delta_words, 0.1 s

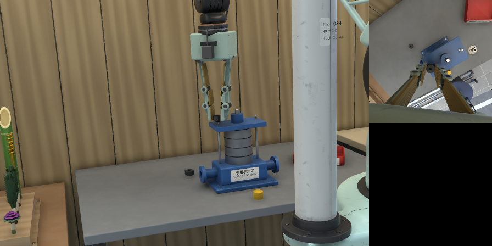R 81 302 1509, 0 100 0, 91 0 -41, 28. Camera 536, -1 21 98, 100 6 0

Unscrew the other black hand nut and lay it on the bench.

R up 1 ccw 1 close 10
